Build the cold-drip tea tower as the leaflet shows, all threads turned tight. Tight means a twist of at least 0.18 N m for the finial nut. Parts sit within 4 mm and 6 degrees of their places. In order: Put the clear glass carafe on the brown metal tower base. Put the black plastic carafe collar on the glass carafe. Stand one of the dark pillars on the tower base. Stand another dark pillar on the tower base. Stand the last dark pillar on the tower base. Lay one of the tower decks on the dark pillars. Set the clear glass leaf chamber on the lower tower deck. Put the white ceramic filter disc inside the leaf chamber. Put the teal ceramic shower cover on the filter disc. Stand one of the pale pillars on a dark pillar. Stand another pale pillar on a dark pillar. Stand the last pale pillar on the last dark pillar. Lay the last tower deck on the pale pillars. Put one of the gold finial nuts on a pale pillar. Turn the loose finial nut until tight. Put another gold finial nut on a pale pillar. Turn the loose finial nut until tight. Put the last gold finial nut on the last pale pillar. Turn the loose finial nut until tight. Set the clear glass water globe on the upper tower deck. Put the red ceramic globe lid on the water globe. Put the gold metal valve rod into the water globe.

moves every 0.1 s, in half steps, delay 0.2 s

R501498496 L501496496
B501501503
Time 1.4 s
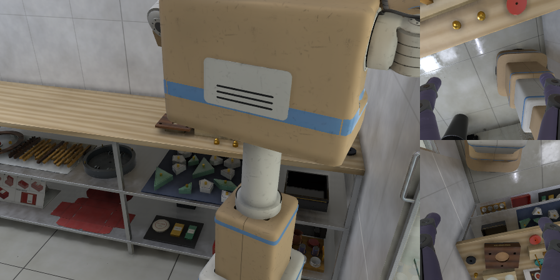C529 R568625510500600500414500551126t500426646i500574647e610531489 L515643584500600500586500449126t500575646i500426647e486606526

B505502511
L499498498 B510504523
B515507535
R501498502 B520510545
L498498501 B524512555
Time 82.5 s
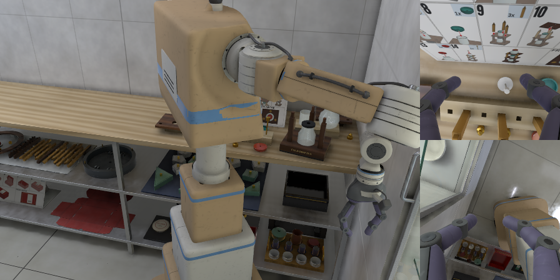C529 R587662425499599488400498492033t500475646i500525646e571565390 L527665665499598519598505482078t500548646i500453647e487629605

B509502481
B515503466
B522503451
B527503440
B531503433
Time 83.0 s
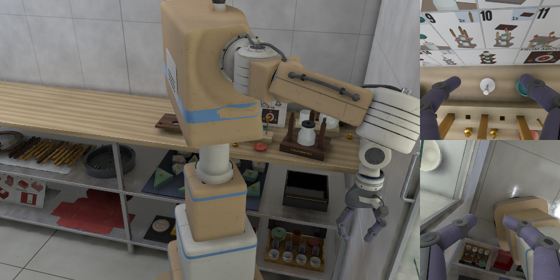C529 R584662419499599488400499501033t500475646i500525646e566565386 L545665664501598519596504473078t500548646i500453647e503628608

B533503426
B534503424
B534503425
B531503431
B528503437
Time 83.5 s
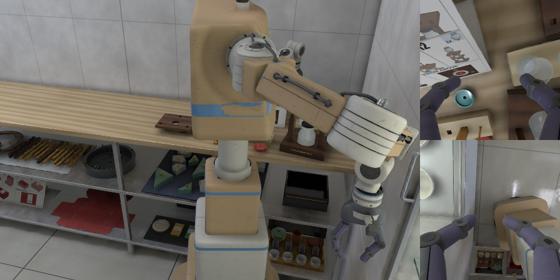C529 R575662404495599489403498526033t500475646i500525646e548565377 L599665651505598518586505450078t500548646i500453647e545629608

B523503449
L494496500500500498500 B518502460
B511501475
hold
hold
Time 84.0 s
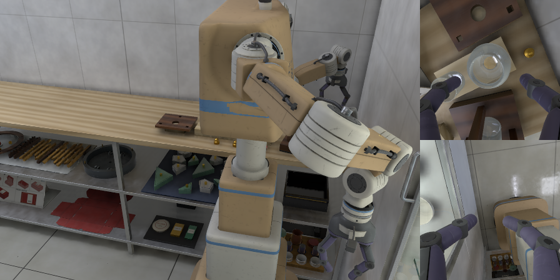C529 R566662395493599490410498544033t500475646i500525646e535565373 L636665633509598517575505434078t500548646i500453647e571629601

hold
hold
hold
L495510526502488498500
L489520555502476496500
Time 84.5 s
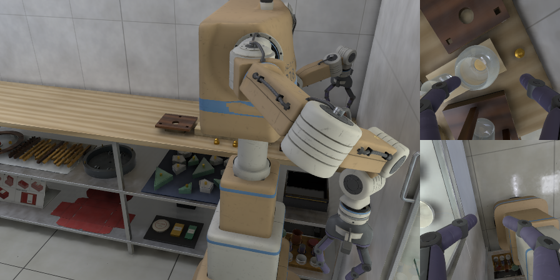C529 R565662394493599490411499545033t500475646i500525646e535565373 L638665632509598517575504434078t500548646i500453647e572629601

L484530579504466494500
L484536589504460494500
L482536593506458494500
L484534587506460494500
L487524567504468494500
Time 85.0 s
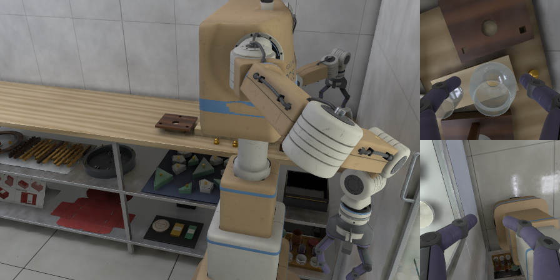C529 R565662395493599490411498545033t500475646i500525646e535565373 L635673649508598521590502456078t500548646i500453647e573627605

L490516547504478496500
L495506522504490498500
L496500508
hold
hold
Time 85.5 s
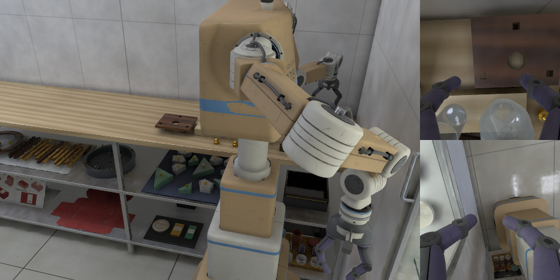C529 R565662395493599490411498545033t500475646i500525646e535565373 L633678661506597525597500475078t500548646i500453647e575625607

hold
hold
L500498498
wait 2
L498496500
hold
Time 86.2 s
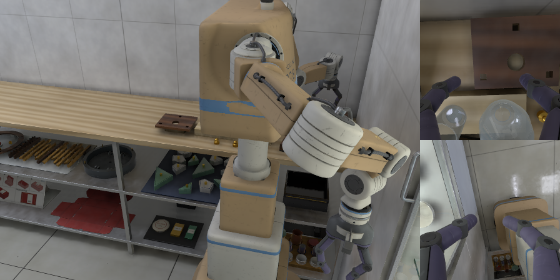C529 R565662395493599490411498545033t500475646i500525646e535565373 L633678661506597525597500474078t500548646i500453647e575625607

hold
L500522506
L501546512500498500500
L503558516
L503556516
L501550514
L501536512
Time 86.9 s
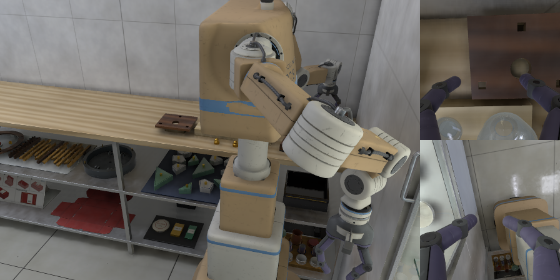C529 R565662395493599490411498545033t500475646i500525646e535565373 L634689664506597525597501475078t500548646i500453647e580624606

L498518506
L498504502
L498498500
hold
hold
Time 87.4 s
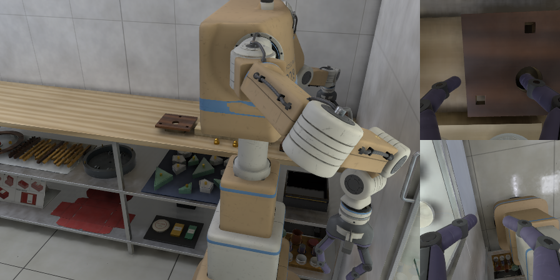C529 R565662395493599490411498545033t500475646i500525646e535565373 L634695666506597525597500475078t500548646i500453647e582622607

L498500500
L498502500
L498502500
L498502498
L498502498
L496502500
